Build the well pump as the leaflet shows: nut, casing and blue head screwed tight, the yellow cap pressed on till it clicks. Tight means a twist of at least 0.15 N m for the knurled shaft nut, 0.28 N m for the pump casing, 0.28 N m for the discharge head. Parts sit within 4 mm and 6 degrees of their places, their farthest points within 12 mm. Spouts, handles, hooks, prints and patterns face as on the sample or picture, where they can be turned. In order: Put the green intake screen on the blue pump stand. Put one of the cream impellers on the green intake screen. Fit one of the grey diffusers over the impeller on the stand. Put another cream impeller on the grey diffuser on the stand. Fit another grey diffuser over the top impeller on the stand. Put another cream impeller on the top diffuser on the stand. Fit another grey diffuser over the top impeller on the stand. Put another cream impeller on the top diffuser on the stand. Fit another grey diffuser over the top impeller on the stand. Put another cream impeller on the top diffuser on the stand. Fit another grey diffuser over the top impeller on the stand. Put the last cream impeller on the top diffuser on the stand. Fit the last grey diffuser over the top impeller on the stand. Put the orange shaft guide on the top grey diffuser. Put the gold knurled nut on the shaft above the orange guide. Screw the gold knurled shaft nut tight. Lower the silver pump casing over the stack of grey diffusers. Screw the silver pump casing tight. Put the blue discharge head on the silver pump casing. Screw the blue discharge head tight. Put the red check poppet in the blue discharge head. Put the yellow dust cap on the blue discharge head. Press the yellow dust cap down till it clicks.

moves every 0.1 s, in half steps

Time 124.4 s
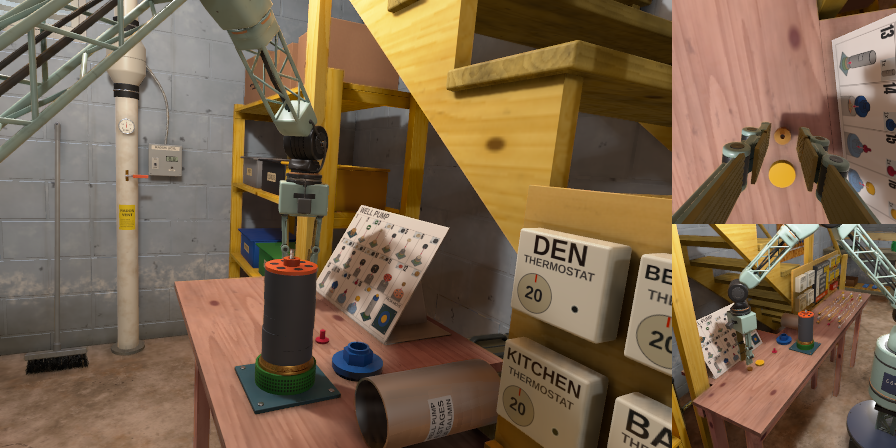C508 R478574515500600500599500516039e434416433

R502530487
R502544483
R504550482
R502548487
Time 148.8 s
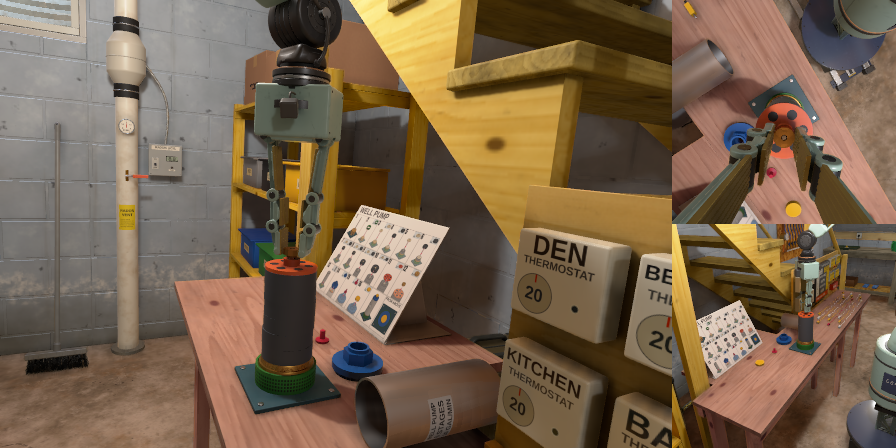C508 R482531419500600500405500532027e411375358

R501500497500582500500
R501500497500556500500
R499500498500524500500
hold
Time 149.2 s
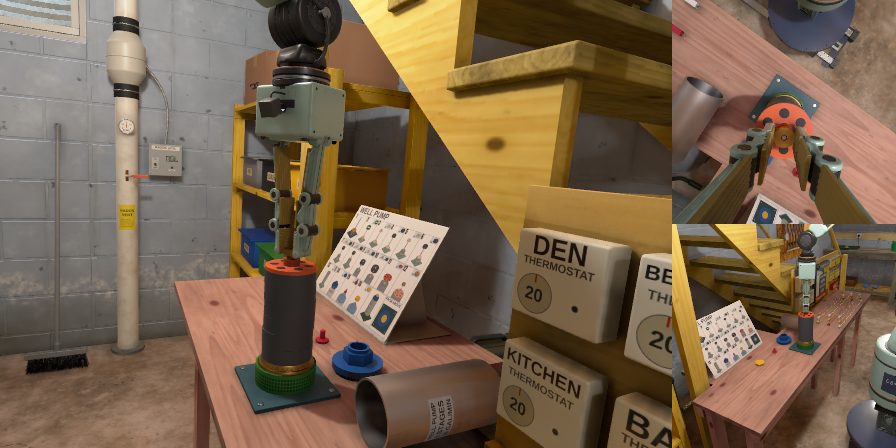C508 R482531419500600500421500562027e411375358

hold
R499500498500486500512
R499500498500472500500
R499500498500448500500
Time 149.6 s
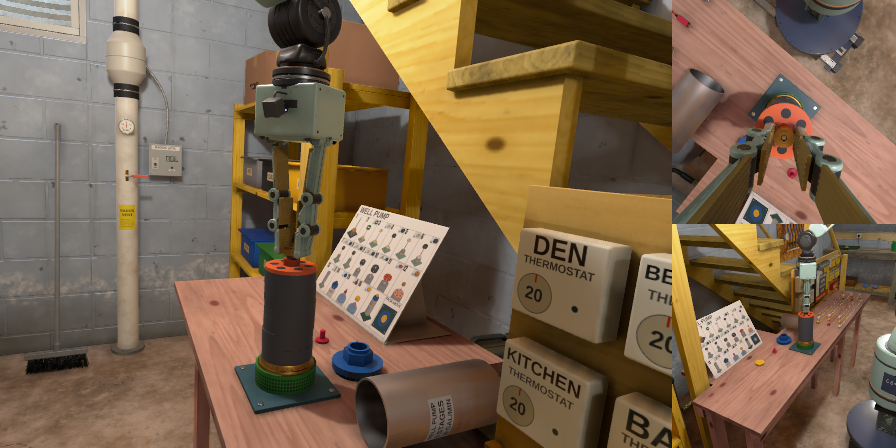C508 R482531419500600500414500551033e411375358

R502500499500426500500
R500500500500416500500
R500500500500414500500
R500500500500414500500
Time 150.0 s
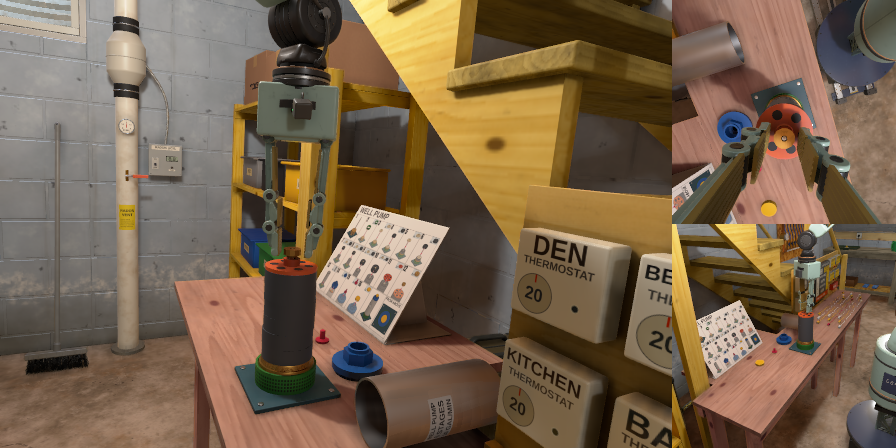C508 R482531418500600500400500492039e411375358

R500500500500416500500
R500500500500416500500
R500500500500416500500
R500500500500416500500
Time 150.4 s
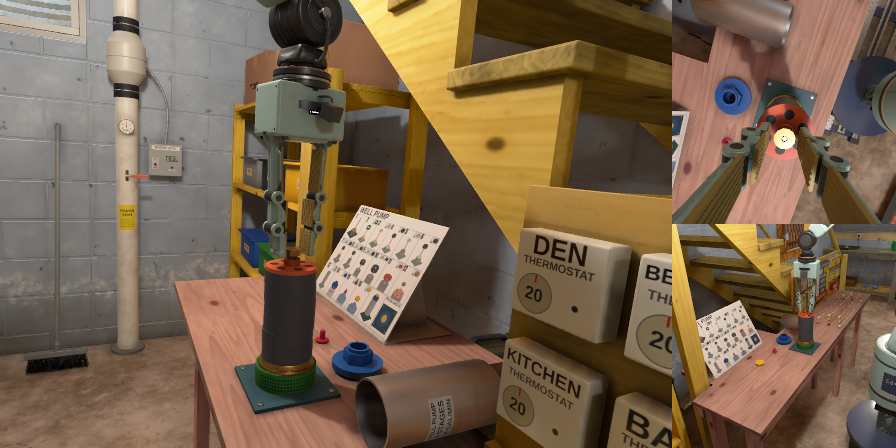C508 R482531419500600500423500436039e411375358

R500500500500416500500
R500500500500416500500
R500500500500416500500
R500500500500416500500
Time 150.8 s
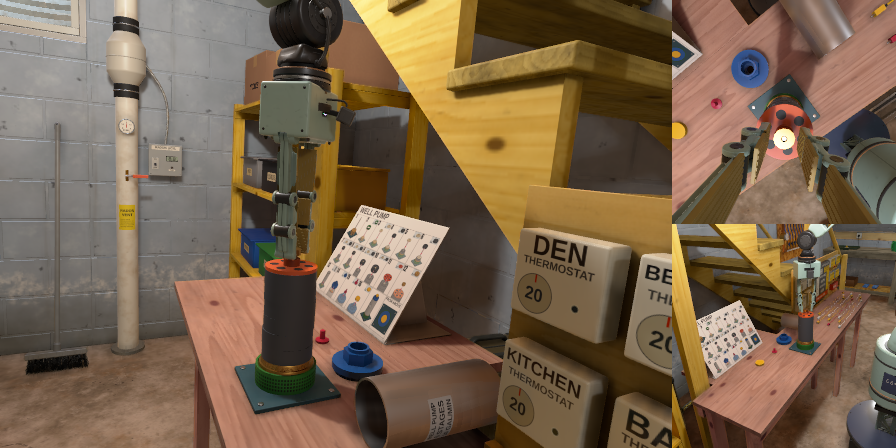C508 R482531418500600500474500403039e411375358

R500500500499416498500
R500500500500416500500
R500500500500416500500
R502500499500416500500
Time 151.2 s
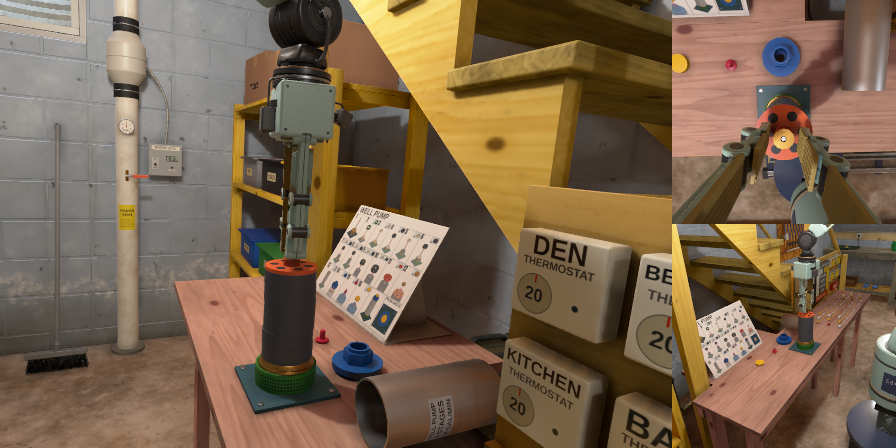C508 R482531418500600500535500406039e411375358

R500500500500416500500
R500500500500416500500
R500500500500416500500
R500500500500416500500
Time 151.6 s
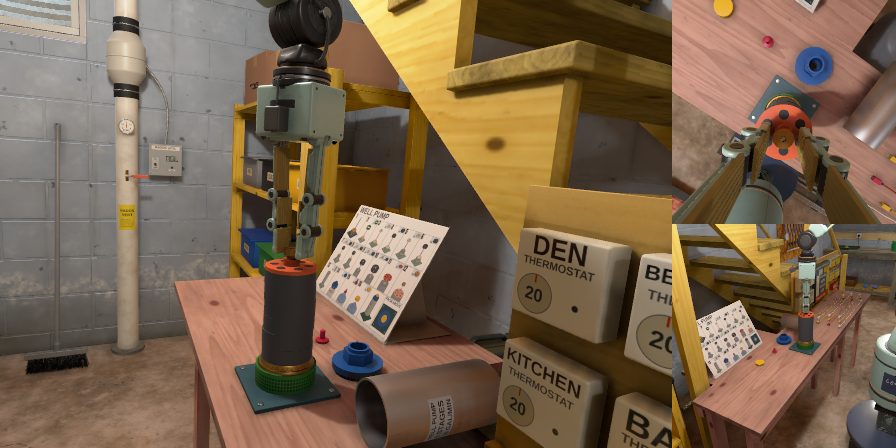C508 R482531418500600500583500444039e411375358

R500500500500416500500
R500500500500416500500
R500500500500416500500
R500500500500416500500
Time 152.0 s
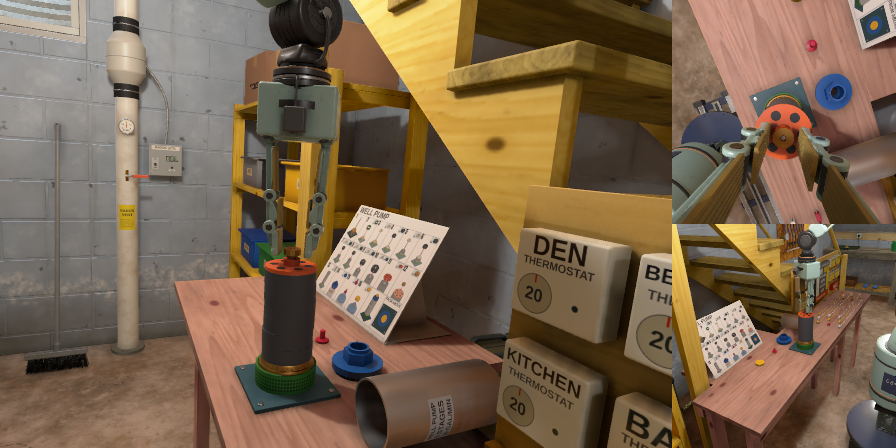C508 R482531418500600500600500503039e411375358

R500500500500416500500
R500500500500416500500
R500500500500416500500
R500500500500416500500
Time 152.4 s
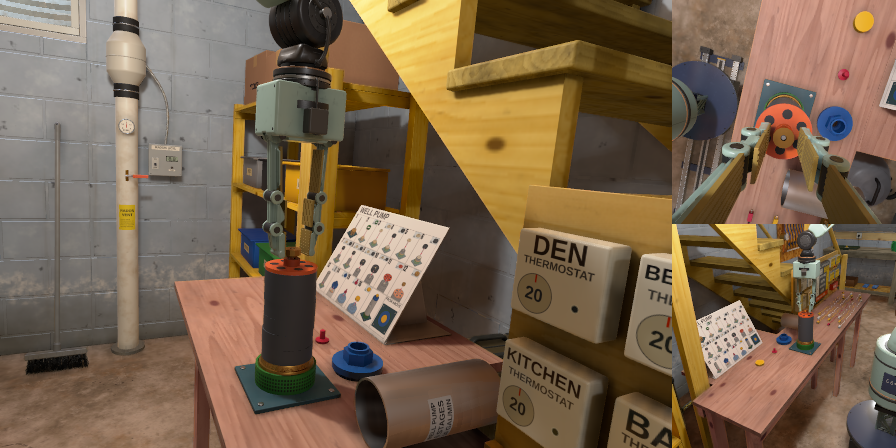C508 R482531418500600500580500560039e411375358

R500500500500416500500
R500500500500416500500
R500500500500416500500
R500500500500416500500
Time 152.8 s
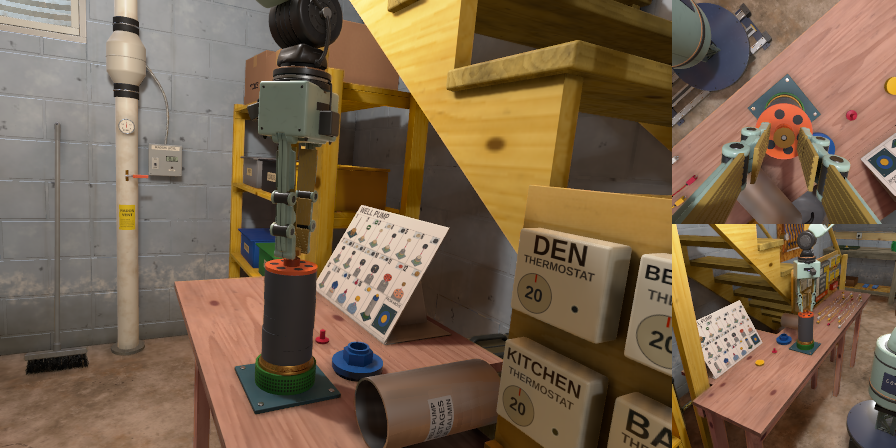C508 R482531418500600500530500595039e411375358

R500500500500416500500
R500500500500416500500
R500500500500416500477
R500500500500430500500
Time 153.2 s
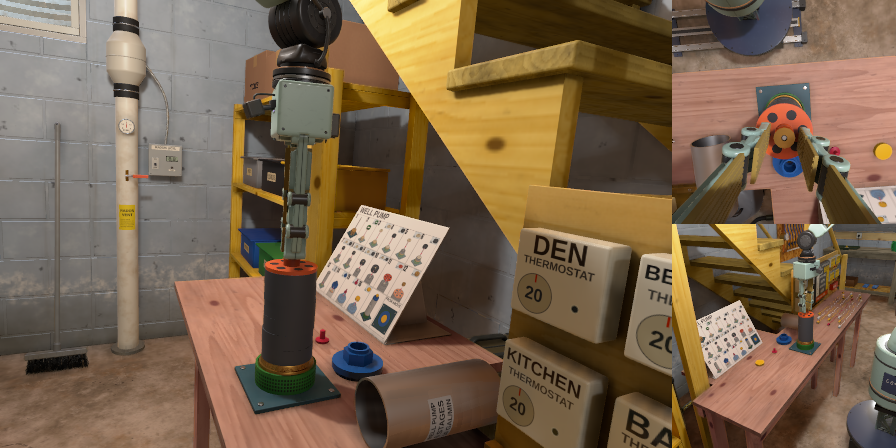C508 R482531418500600500471500596039e411375358

R500500500500452500500
R500500500500496500500
R500500500500546500500
R500500500500576500500
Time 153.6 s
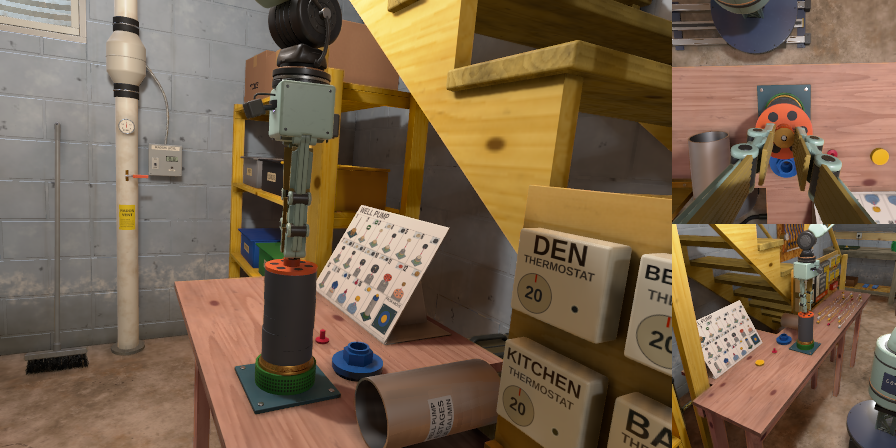C508 R482531419500600500479500598026e411375358

R500500500500584500500
R500500500500586500500
R500500500500586500500
R500500500500584500500
